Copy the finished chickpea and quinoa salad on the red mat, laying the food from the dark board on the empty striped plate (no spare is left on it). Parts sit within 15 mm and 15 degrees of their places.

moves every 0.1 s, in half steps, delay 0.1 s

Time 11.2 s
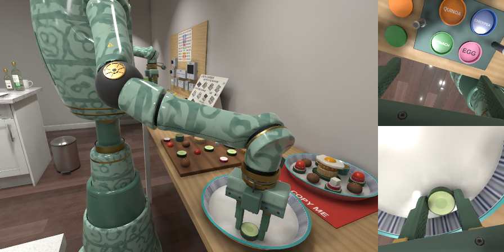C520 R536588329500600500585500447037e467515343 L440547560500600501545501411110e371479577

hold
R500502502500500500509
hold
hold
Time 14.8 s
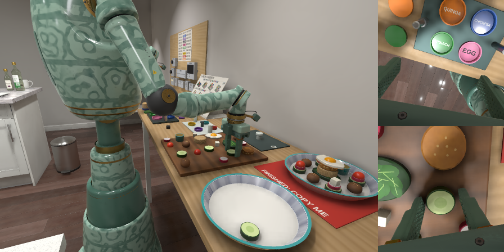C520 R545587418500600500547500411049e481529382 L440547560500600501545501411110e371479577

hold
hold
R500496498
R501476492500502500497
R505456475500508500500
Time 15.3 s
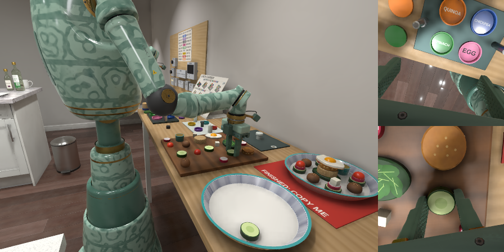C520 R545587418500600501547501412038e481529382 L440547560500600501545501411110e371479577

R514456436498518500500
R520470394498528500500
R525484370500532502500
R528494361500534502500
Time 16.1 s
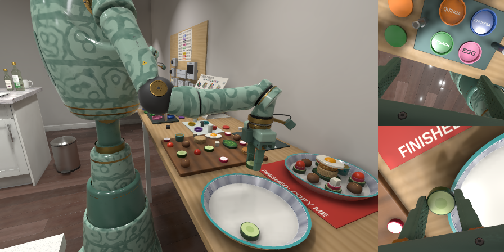C520 R553578376500600501512501401037e481522363 L440547560500600501545501411110e371479577

R528514363498532498500
R525524373498532498500
R519534403498526498500
R514538438498520498500
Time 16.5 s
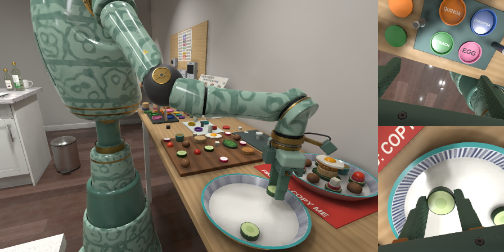C520 R558581348500600501488501401037e487515357 L440547560500600501545501411110e371479577

R508534467
R503526490
R500514500
hold
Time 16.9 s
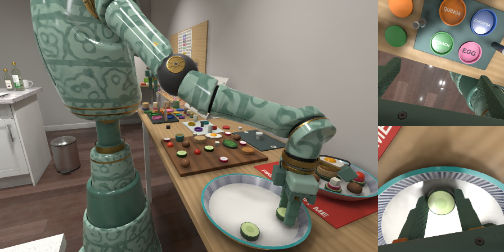C520 R560588339500600501479501402037e494510359 L440547560500600501545501411110e371479577

hold
R500500500500500500509
hold
hold
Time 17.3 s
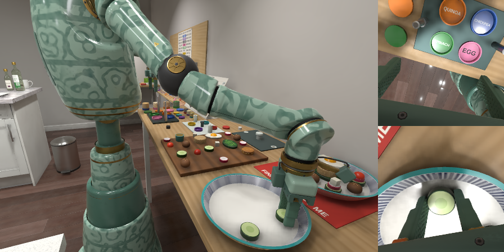C520 R560588339500600500479500402047e494510360 L440547560500600501545501411110e371479577

hold
R500494502
R498472502
R491448509
R470444532500502500500
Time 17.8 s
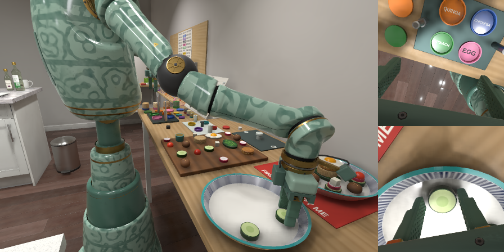C520 R560586339500600500479500402046e493511359 L440547560500600501545501411110e371479577

R444454562
R421472585
R410486597502500502503
R409498601
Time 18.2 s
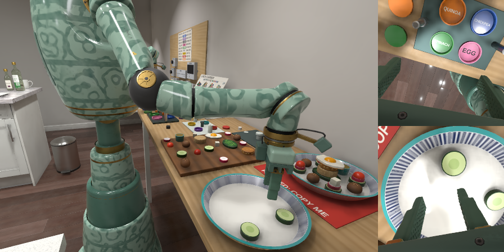C520 R550576351501600499479499402046e477519353 L440547560500600501545501411110e371479577

R411500603
R407500605e432530517
R409500603e436528523
R409500603e443524526
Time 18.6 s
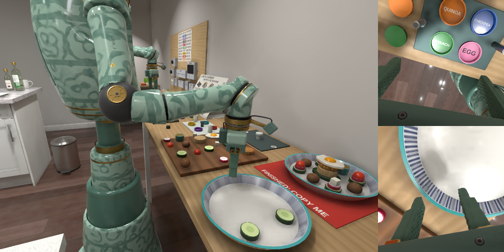C520 R531576372501600500479500402049e460526355 L440547560500600501545501411110e371479577

R409500603e445522528
R409500603e448522533
R409500605e451522539
R414500598e455520542
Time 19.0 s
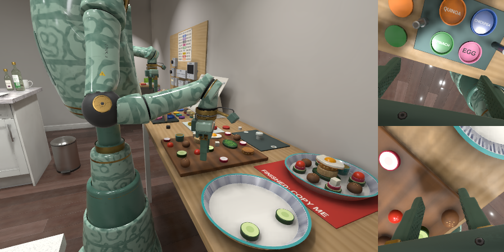C520 R512576394501600500479500402049e448531360 L440547560500600501545501411110e371479577

R423498589e459516544
R447498560
R470500534
R488502514
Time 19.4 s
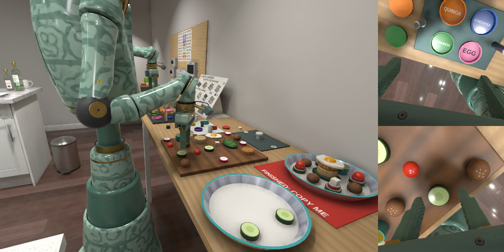C520 R497576411501600500479500402049e440534368 L440547560500600501545501411110e371479577

hold
hold
hold
R500520498
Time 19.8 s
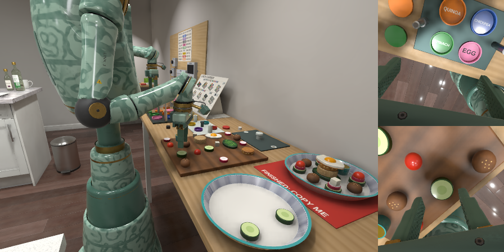C520 R496576413500600500479500402049e439534370 L440547560500600501545501411110e371479577

R500540498
R498544498
R498536498
R498526498
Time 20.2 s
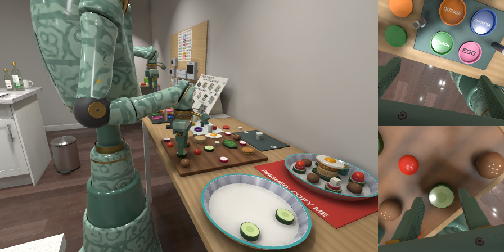C520 R496584413500600500479500402049e439534368 L440547560500600501545501411110e371479577

R500516500
R500508500
R500502500500500500486
hold
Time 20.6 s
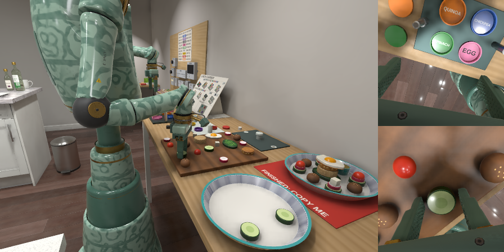C520 R495587413500600500479500402049e439534367 L440547560500600501545501411110e371479577

hold
hold
R502496498
R505472491
R511450478
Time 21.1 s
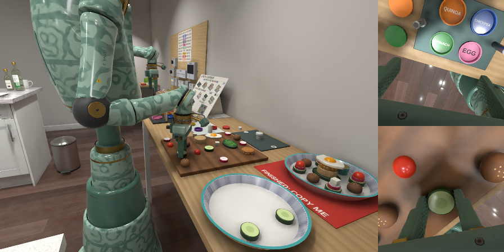C520 R496587413500600500479500402037e439534367 L440547560500600501545501411110e371479577

R525448444
R542460410
R553478386
R558492379e523470442
